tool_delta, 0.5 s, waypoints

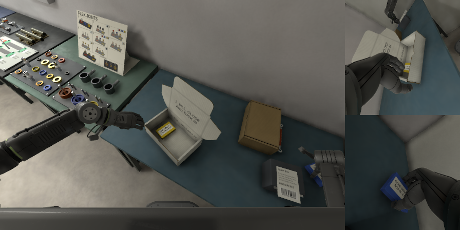R 619 671 155, 10 97 -24, 95 -1 32, 51, tips 13 6 105, 18 69 105, 3 70 105, -10 69 102, -23 66 92. L -164 571 317, 11 96 27, -99 10 4, 44, tips 13 -11 104, 18 -67 105, 3 -67 105, -10 -68 102, -23 -69 92. Base. Head 0 56. Camera 703, 0 83 56, 100 0 0

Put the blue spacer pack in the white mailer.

R491500465500500500485t500515499i500491499m500496499r500498500l500500500 L500500500500500500501t501500500m500500500r500500500l500500500 B500500500
